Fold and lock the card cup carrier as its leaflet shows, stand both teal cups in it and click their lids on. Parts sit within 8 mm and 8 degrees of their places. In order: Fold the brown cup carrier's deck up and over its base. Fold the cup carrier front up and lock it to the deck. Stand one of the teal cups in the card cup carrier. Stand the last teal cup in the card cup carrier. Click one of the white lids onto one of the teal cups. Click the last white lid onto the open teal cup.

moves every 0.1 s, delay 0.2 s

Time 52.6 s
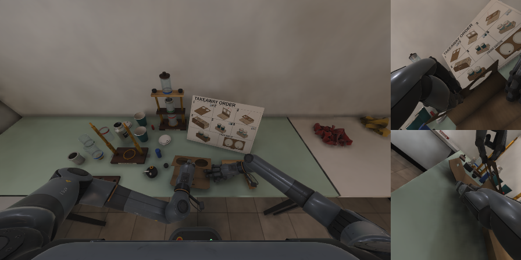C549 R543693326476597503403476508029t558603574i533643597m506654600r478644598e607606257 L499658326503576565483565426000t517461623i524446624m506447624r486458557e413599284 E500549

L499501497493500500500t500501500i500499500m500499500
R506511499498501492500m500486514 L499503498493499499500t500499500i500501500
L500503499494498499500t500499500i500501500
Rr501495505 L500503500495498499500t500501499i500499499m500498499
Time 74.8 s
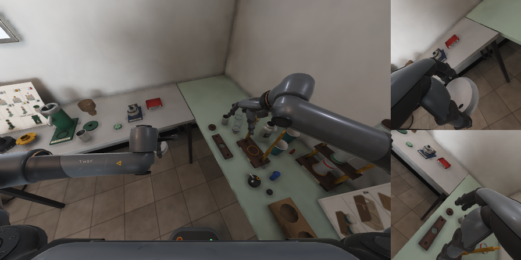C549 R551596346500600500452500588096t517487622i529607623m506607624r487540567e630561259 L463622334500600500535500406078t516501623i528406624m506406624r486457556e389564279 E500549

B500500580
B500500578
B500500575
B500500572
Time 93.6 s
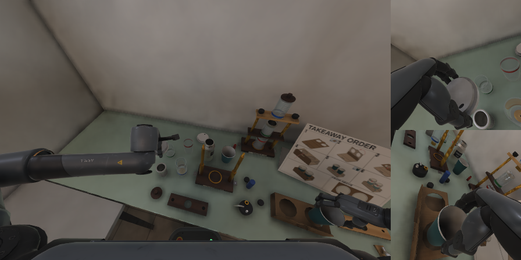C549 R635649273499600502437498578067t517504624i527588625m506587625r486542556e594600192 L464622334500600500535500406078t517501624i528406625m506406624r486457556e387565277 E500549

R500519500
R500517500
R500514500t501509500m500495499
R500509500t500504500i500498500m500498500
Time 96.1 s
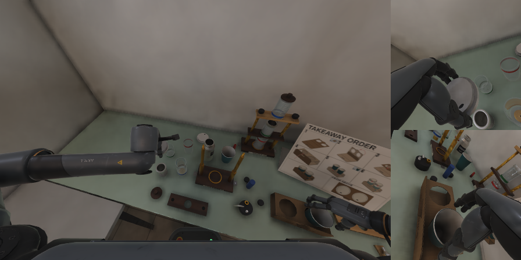C549 R635656273499600502437498578094t516492623i529602625m506602625r487540567e593602193 L464622334500600500535500406078t517501624i528406624m506406624r486457556e387565276 E500549

R463487535499498500500
R459494539500498501500
R458495539500497501500
R458495539500497500500
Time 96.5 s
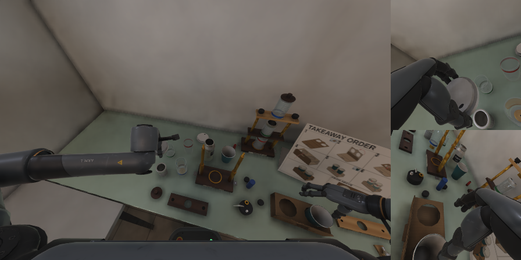C549 R624644283500600501435499576095t517491623i529603625m506603625r487540567e594602194 L464622334500600500535500406078t517501624i528406624m506406624r486457556e387565277 E500549

R458496539e504513524
R458496539500498500500e504513527
R458495539500497500500e505512530 Lt500491501i500505501
R458495539501497500500
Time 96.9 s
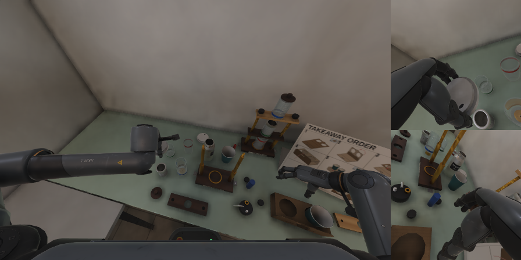C549 R606642300499600501433499574095t517491623i529603625m506603625r487540567e596606202 L464622334500600500535500406078t517501624i528406624m506406624r486457556e387565277 E500549

R459495538501498500500
R459495539500498500500
R459495539500497500500
R459496539500497500500
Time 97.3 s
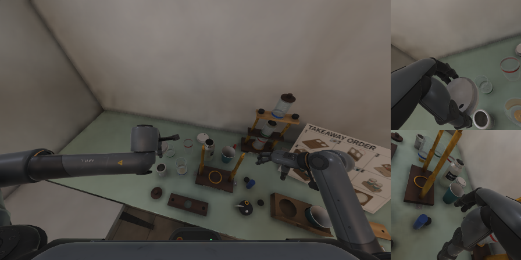C549 R588641317500600501430499571095t517491623i529603625m506603625r487540567e599611216 L464622334500600500535500406078t517501624i528406625m506406624r486457556e387565276 E500549

R458496539
R459495538501498500500e489508546
R459496538501497500500
R463501535
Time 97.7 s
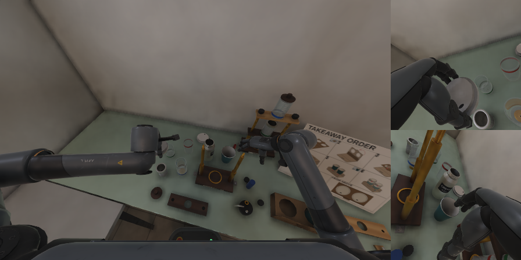C549 R570639334500600499427500569095t517491623i529603625m506603625r487540567e599614236 L464622334500600500535500406078t516501624i528406625m506406624r486457556e387565276 E500549

R468507530500499500500
R481517518
R494522506
R500516500501500501500
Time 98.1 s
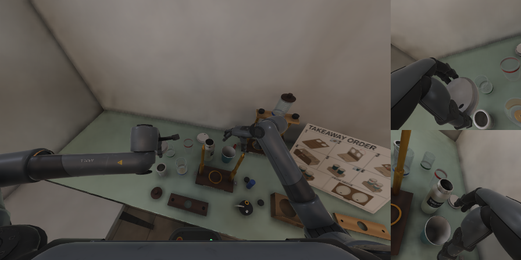C549 R554639350501600499425501566095t517491623i529603625m506603625r487540567e594616254 L464622334500600500535500406078t516501624i528406625m506406624r486457556e387565276 E500549

hold
R501501499
hold
R500502500
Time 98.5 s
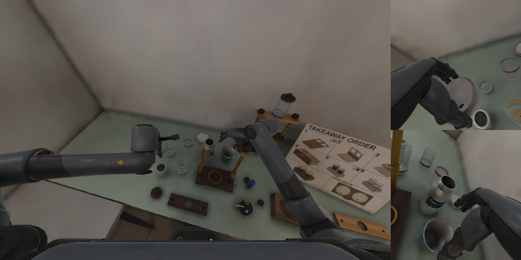C549 R552646352500600500425500566095t517491623i529603625m506603625r487540567e592616254 L464622334500600500535500406078t516501624i528406625m506406624r486457556e387565277 E500549

R500509499
R501517498
R501522498
R500523498
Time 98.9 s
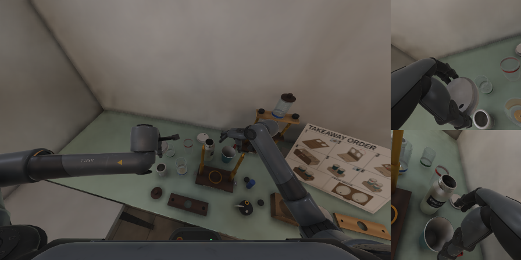C549 R552647351500600500425500566095t517491623i529603625m506603625r487540567e592617253 L464622334500600500535500406078t516501624i528406625m506406624r486457556e387565276 E500549

R500521498
R500517499
R500516500
R500514500
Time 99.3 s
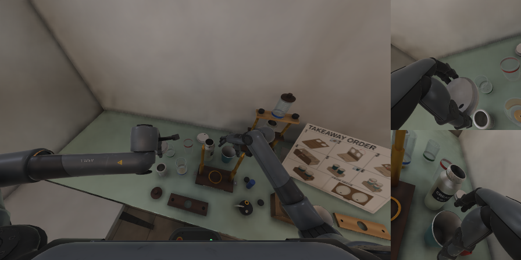C549 R552657350500600500425500566095t517491623i529603625m506603625r487540567e591618251 L464622334500600500535500406078t516501624i528406625m506406624r486457556e387565276 E500549

R500509500
hold
hold
Rt500503500i500497500m500497500
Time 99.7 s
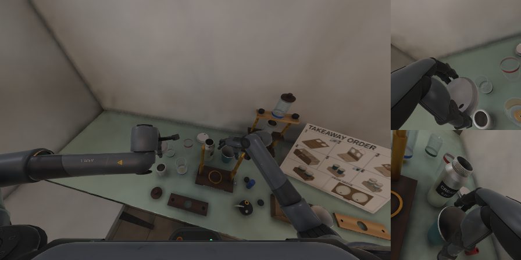C549 R552662350500600500425500566095t517491623i529603625m506603625r487540567e590618250 L464622334500600500535500406078t516501624i528406625m506406624r486457556e387565276 E500549

Rt500505500i499494500m500495500
Rt500506500m500495500
Rt500505500i500495500m500495500
Rt499506500i500495500m500495500
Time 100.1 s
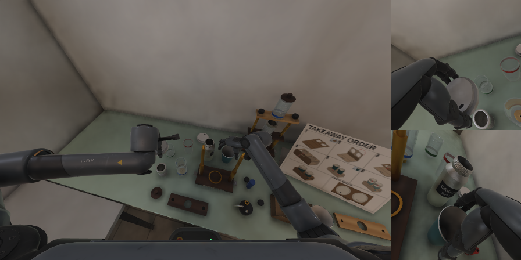C549 R552662350500600500425500566087t517495623i528598625m506599625r487540567e590618250 L464622334500600500535500406078t516501624i528406625m506406624r486457556e387565277 E500549

Rt499506500i500495500m500495500
Rt500506500i500495500m500495500
Rt500506500i500495500m500495500
Rt500506500i500495500m500495500
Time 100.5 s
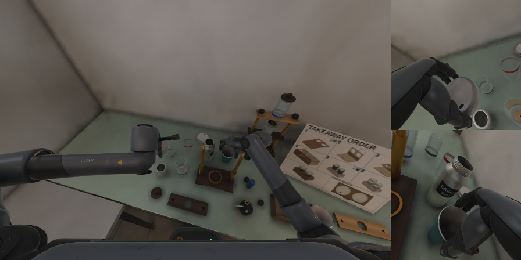C549 R552662350500600500425500566074t517502623i528592625m506593625r487540567e590618250 L464622334500600500535500406078t516501624i528406625m506406624r486457556e387565277 E500549

Rt500501500i500500501m500495500
Rt500502500i500499500m500499500
Rt501506501i500497500m500499500r500500499
Rt501511501i500494500m500497500r500500497
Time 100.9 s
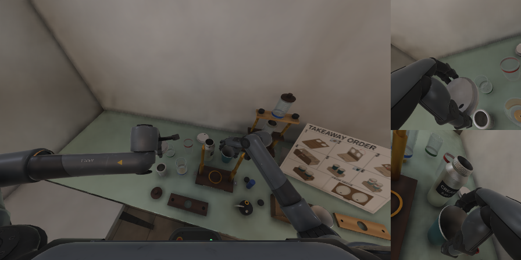C549 R552662350500600500425500566070t517504623i528590625m506589625r487540567e590618250 L464622334500600500535500406078t516501624i528406625m506406624r486457556e387565277 E500549

Rt501513500i500494500m500495499
Rr500500497
Rt500511500r500500497
Rr500500497
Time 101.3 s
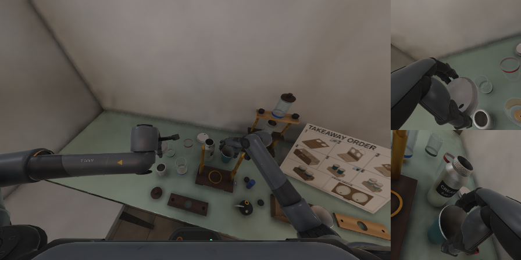C549 R552662350500600500425500566067t517506624i527590625m506589624r487540564e590618250 L464622334500600500535500406078t516501624i528406625m506406624r486457556e387565277 E500549

Rr500500497
hold
R500498500r500501497
R500487500
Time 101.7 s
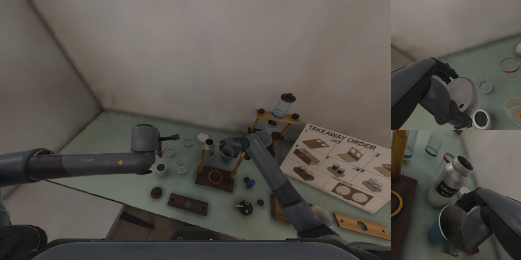C549 R552662350500600500425500566067t516506624i527589625m506589624r487540560e590618250 L464622334500600500535500406078t516501624i528406625m506406624r486457556e387565277 E500549

R501475499e502498501
R506464495t501511500r500501499e505497499
R513461489
R527471479500501500500
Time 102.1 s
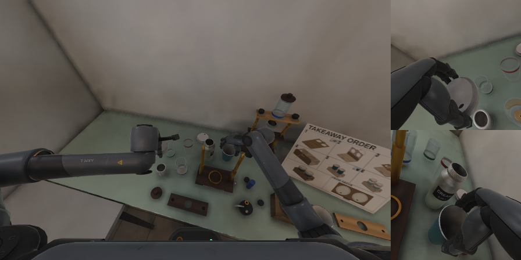C549 R553655350500600500425500566067t516506624i527589625m506589624r487541558e591618251 L464622334500600500535500406078t516501624i528406625m506406624r486457556e387565276 E500549

R540487471r500501499
R545495467500501500500
R545497466500502500500
R545497466e509492462
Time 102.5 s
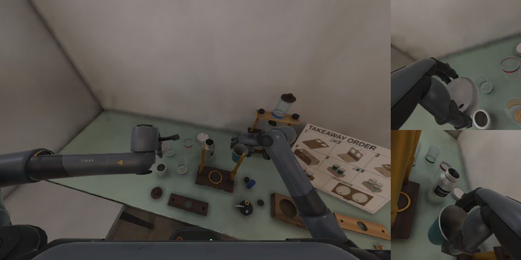C549 R566645340500600501426500567067t516506624i527589625m506589624r486542557e597616243 L464622334500600500535500406078t516501624i528406625m506406624r486457556e387565276 E500549

R544497467499502500500e506492465
R544496466499502500500
R543496465499502500500
R542494463500502500500
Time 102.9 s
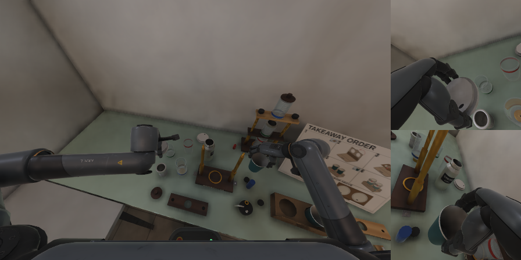C549 R585643326500600501428499569067t516506624i527589625m506589624r486543556e601612226 L464622334500600500535500406078t516501624i528406625m506406624r486457556e387565277 E500549

R540493461500503499500
R535491458499503499500
R529488456499503500500
R518484453499504500500e483490463
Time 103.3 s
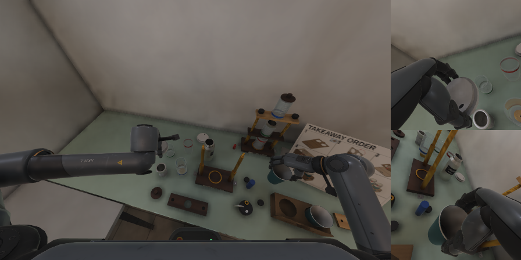C549 R603640309500600501431499572067t516506624i527589625m506589624r486543556e602607211 L464622334500600500535500406078t516501624i528406625m506406624r486457556e387565277 E500549

R509483452499504500500
R503489457499504500500
R500498466500503500500
R500512481
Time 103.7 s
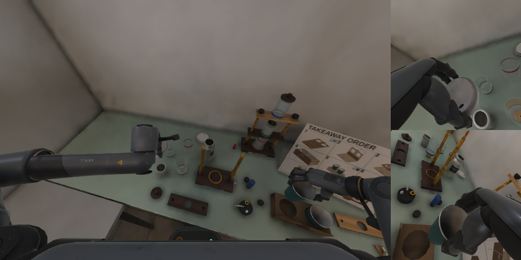C549 R610634289501600501435500576067t516506624i527589625m506589624r486543556e595602195 L464622334500600500535500406078t516501624i528406625m506406624r486457556e387565277 E500549

R500520494
R500516500
hold
hold
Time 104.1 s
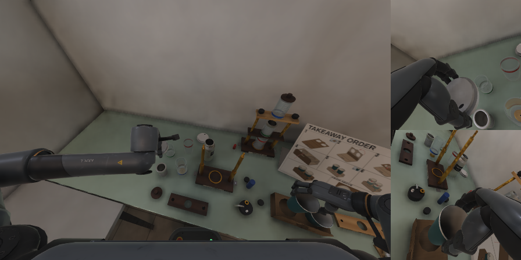C549 R610639282501600501436500577067t516506624i527589625m506589624r486543556e588600187 L464622334500600500535500406078t516501624i528406625m506406624r486457556e387565277 E500549

Rt502511500m500496500
hold
hold
R502509500500501501500
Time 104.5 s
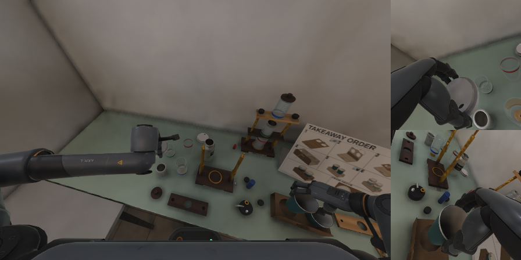C549 R610639282501600501436500577067t517506624i527589625m506589624r486543556e588600187 L464622334500600500535500406078t516501624i528406625m506406624r486457556e387565277 E500549

R503519500
R503524499500500501500
R502524499
R501524500501500501500
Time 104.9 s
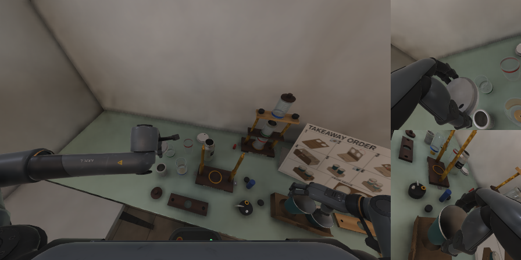C549 R611645281500600501437499578067t517506624i527590625m506589624r486543556e587601187 L464622334500600500535500406078t516501624i528406625m506406624r486457556e387565277 E500549

R500524500
R500522500
R500519500
R500515500
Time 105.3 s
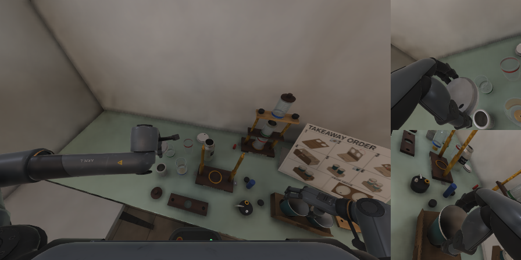C549 R611655281498600501437498577067t517506624i527590625m506589624r486543556e586602188 L464622334500600500535500406078t516501624i528406625m506406624r486457556e387565276 E500549

R500513500t500508500i500495500m500497500
R500507500t500503500i500498500m500499500
R500502500t500499500i500501500m500501500
Rt500499500i500501500m500501500 Lt502491501i500505500m499504501
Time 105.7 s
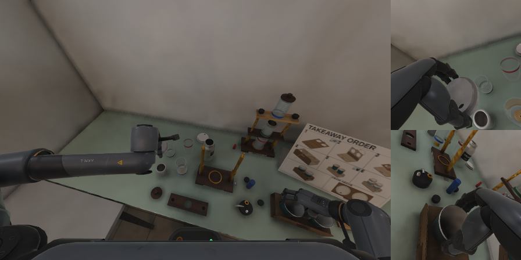C549 R611662281498600501437498577067t517506624i527590624m506589624r486543556e585604190 L464622334500600500535500406078t516501624i528406625m506406624r486457556e387565277 E500549

Rt500498500i500502500m500502500
Rt500498500i500503500m500503500
Rt500494500i501506500m500506500r500499502
Rt500489500i501508500m500510500r500499505
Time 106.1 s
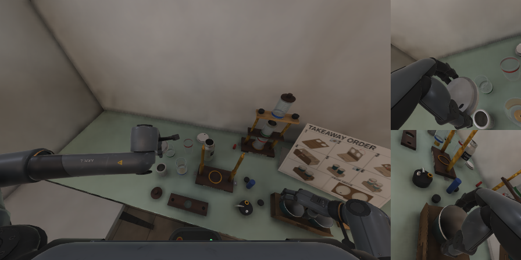C549 R611662281499600501437498577072t517503624i528592624m506591624r486543556e585604190 L464622334500600500535500406078t518501624i528406624m506407625r486457556e387565277 E500549

Rt500491500i501507500m500508500r500498506
Rr500498506 Lt499490501i500505501m499503500
Rr500499505
Rr500500504
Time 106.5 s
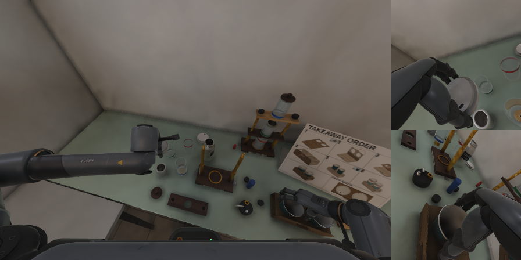C549 R611662281499600501437498577092t517493624i529601624m506600624r487541562e585604190 L464622334500600500535500406078t518501624i528406624m506407625r486457556e387565277 E500549

hold
hold
R500499500
hold
hold
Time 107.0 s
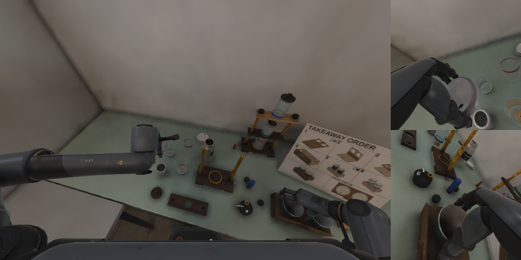C549 R611662281499600501437498577092t517493624i529601624m506601624r487540566e585604190 L464622334500600500535500406078t516501624i528406625m506406625r486457556e387565277 E500549

hold
R500489500 L489496505500502500500
R500476500 L476493511500505500500
R504464499 L464489516500508500500
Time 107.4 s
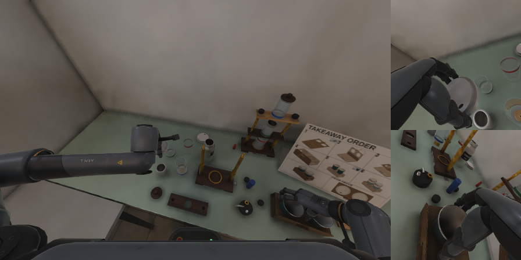C549 R611661281498600501437498577092t517493624i529601624m506601624r487540567e585604190 L463622334500600500535500406078t516501624i528406625m506406625r486457556e387565276 E500549

R509458499e510494500 L455486519500510500500t502491501m499504500
R524464500e517496506 L450484520500511500500
R537475501499500500500e523496512 L449484518500511500500
R538485501 L448484512500511500500
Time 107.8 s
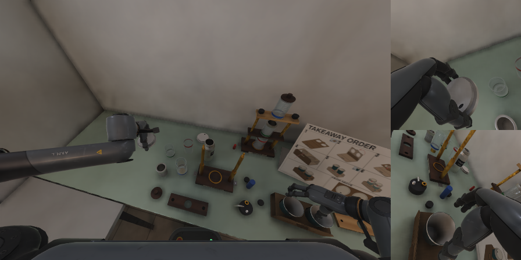C549 R615646281499600502437498577092t517493624i529601624m506601624r487540567e588601188 L447617342500600500523500403078t517501624i528406625m506406625r486457556e381553266 E500549

R530490501500500500500 L447486504500511500500
R516495500 L446487495501510500500
L445489487501509500500
L446490481500509500500
